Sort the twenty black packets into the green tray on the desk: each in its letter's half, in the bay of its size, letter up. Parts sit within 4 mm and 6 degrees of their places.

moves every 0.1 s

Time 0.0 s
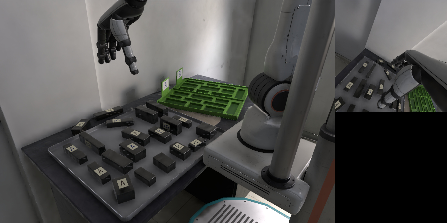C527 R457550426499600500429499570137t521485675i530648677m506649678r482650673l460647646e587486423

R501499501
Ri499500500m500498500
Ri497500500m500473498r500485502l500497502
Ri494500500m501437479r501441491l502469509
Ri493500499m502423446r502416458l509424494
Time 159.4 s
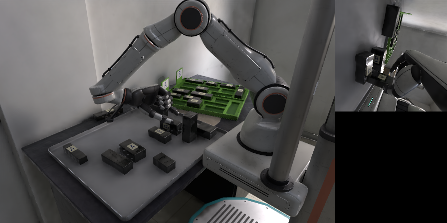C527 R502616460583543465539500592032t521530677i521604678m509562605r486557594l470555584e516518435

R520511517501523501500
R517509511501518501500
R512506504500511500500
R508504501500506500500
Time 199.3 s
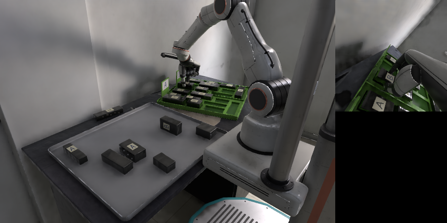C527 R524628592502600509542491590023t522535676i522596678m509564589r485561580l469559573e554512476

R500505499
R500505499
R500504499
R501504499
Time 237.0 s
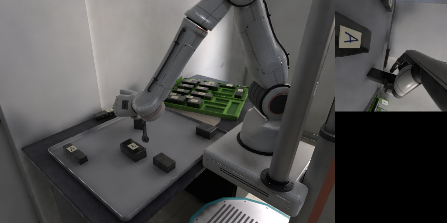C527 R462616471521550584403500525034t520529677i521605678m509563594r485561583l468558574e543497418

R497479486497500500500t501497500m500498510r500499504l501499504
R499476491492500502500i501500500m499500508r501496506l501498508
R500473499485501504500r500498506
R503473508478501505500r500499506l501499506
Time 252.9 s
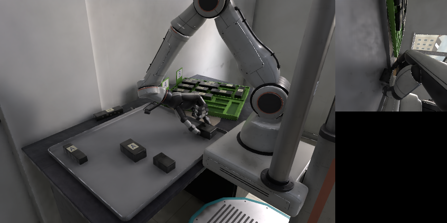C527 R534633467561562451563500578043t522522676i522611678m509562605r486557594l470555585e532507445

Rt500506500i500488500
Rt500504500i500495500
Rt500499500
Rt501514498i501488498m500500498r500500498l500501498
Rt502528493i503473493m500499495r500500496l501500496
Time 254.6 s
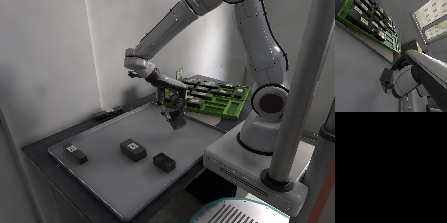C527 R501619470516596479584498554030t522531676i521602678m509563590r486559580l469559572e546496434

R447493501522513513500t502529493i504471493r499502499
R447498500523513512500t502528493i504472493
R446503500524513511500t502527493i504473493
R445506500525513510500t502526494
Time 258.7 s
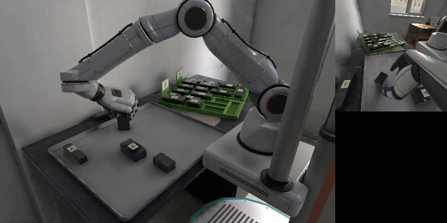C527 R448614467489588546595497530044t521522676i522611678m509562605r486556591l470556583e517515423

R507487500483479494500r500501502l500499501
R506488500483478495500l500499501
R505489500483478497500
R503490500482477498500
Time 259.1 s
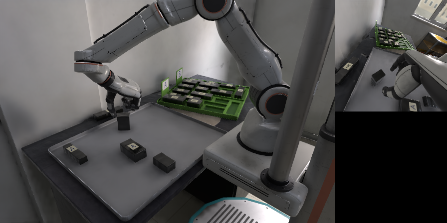C527 R450610465485597518580501560044t521522676i522611678m509562605r486557593l469555584e530505425

R502491501482477499500
R501492501482478501500
R501493502481477502500
R500495504482477503500
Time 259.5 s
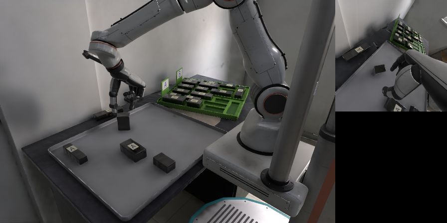C527 R450608464485598485555521581044t521521676i522611678m509562605r486557593l469555584e540498429

R499496505483478504500
R499498507483477506500
R498498508484477509500
R499499509486477511500
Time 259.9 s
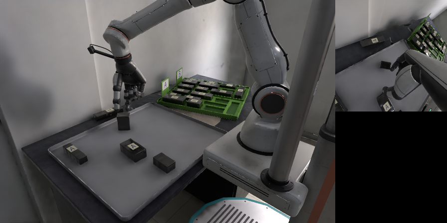C527 R449607465488589457523545586044t521521676i522611678m509562605r486557593l469555584e546496433

R500500509488478513500
R500500509490479516500
R500501509491480517500
R501502509491482518500
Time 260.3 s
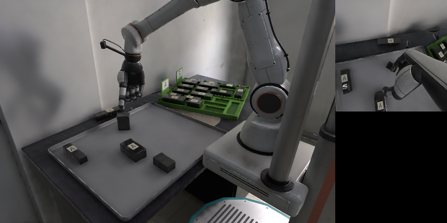C527 R449607467489578439483559579044t521521676i522611678m509562605r486557593l469555584e550495438

R501502508491483518500
R501502509491484518500
R500502509491485517500
R500503510490484518500
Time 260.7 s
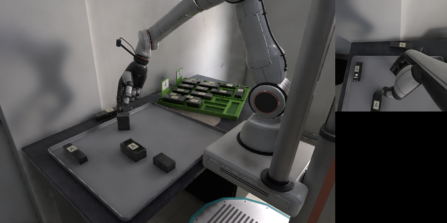C527 R448607470488567426449560562044t521521676i522611678m509562605r486557593l469555584e550497445

R499503510490483518500
R498504512491481518500
R497505515493480519500
R497506517496479519500
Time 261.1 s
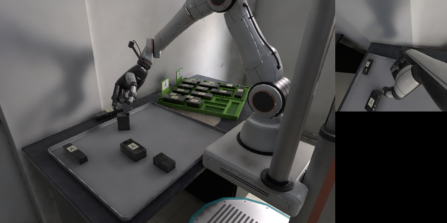C527 R448609475496556417420548537044t521521676i522611678m509562605r486557593l469555584e543505458

R497507519499479519500
R497507521501480520500
R497509523503481520500
R497511521504483519500
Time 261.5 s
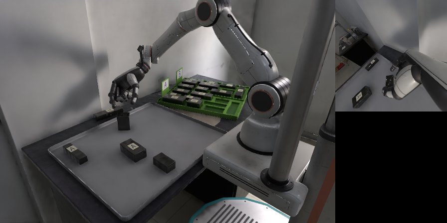C527 R446612485506559419403521509044t521521676i522611678m509562605r486557593l469555584e536518471

R497514517503486516500
R498516512502489513500
R500515506502493509500
R501512501501496506500
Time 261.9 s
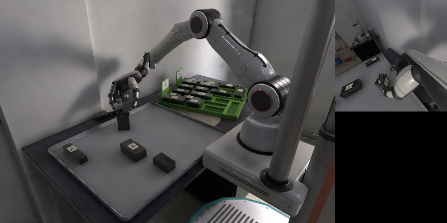C527 R445619491508564424400502492044t521521676i522611678m509562605r486557593l469555584e532529479

R501509498
R501506498
hold
hold
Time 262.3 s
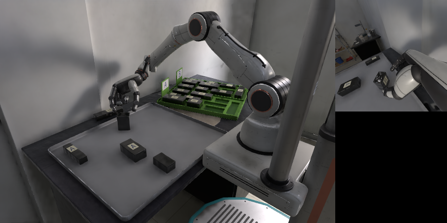C527 R445622490507564424400500490044t521522676i522611678m509562605r486557593l469555584e532531479

hold
hold
R501502496t500499500i500502500
R501506492
R502510487i500501500
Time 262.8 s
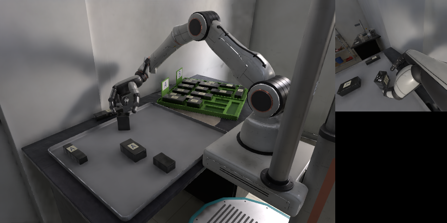C527 R446624488507565424400500490045t521521676i522612678m509562605r486557593l469555584e531530479

R502512484
R502511485501500500500
R502507490
R502503496
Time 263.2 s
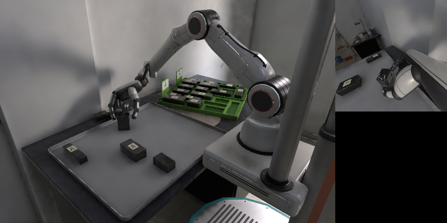C527 R446628483507565424400500490045t521521676i522612678m509562605r486557593l469555584e531529477

hold
R501499500
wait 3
Rt500507500i500495500
Rt500512500i500489500
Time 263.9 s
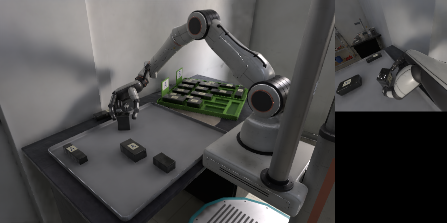C527 R446628483507565424400500490041t521524677i522609678m509562605r486557593l469555584e531529477

Rt500512500i500488500
Rt501509499i501491499m500500499r500501499l501500499
Rt502520496i502480496m500500496r500501496l501501497
Rt503534490i504467490m500500495r500500496l501501496
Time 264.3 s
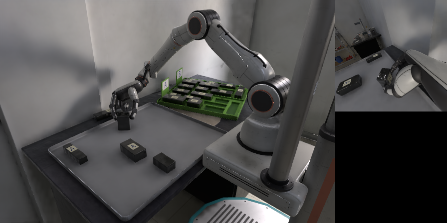C527 R446628483507565424400500490030t521531676i522603678m509562602r486558591l470556582e531529477

R502497500t503537489i504464489m500500495r500500496l501501496
R503493501500500499500t503538489i505462488m500500496r500500496l501501497
R508486506500501496500m500500496r500501496l501501497
R516479513501501491500t503536490i505464489m500500496r500501496l500501497
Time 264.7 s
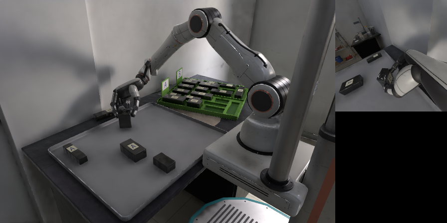C527 R449625485509565424400504491029t521532676i521602678m509562597r486558586l470557578e532527477

R527474521501502485500t503533491i504467491m500500496r500501496l500501497
R537471527502504479500t503530492i504470492m500500496r499501496l500501497
R544471532503506476500t503528493i505472493m500500496r499501496l500501497
R547472535505506474500t502525494i504474494m500501496l500501497
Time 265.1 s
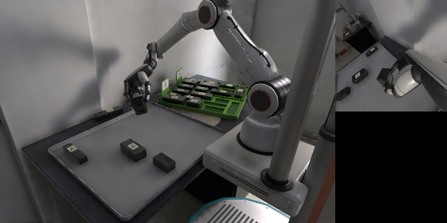C527 R465613497523562425406534500030t521532676i522602678m509562591r486559581l469559574e539520475

R549474537506507473500t502524494i503475494r500502498
R550476537507508473500m500501498r500502498
R550480537508509474500t502525494m500501499
R552482538509510474500t502526494i504473494r499501499
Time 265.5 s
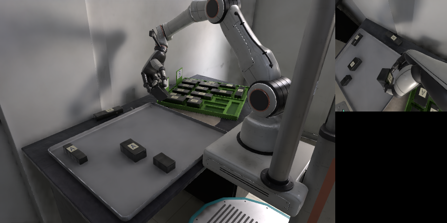C527 R487604513534559427427566519030t521532676i521603678m509564589r486560580l469559572e546515475

R552484538511511475500t502527493i504472493
R552487537512511475500
R553490537513511476500
R553493538514511477500
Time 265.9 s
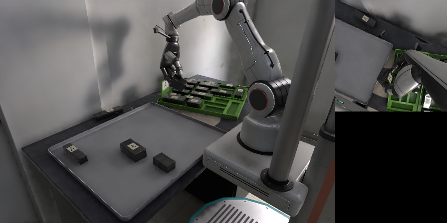C527 R510599529540559430459580544030t521532676i521603678m509564589r485560579l469560572e551512475

R553495537515512478500
R552498536516512479500
R552500536517511480500
R554503537519511480500
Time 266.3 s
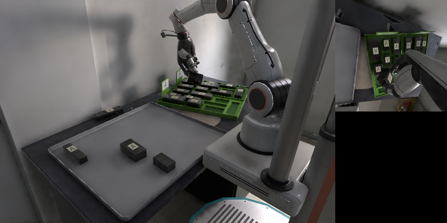C527 R533599546544563436493574567030t521532676i521603678m509564589r485560579l469560572e555511476

R554506537520512481500
R553509536521511483500
R553512536522510484500
R553514535523509484500
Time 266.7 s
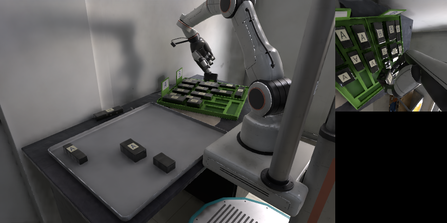C527 R556603562549570447523548585030t521532676i521603678m509564589r485560579l469560572e559511476

R553517535524509485500
R550520533524507487500
R547523530523506489500
R540525526521504491500
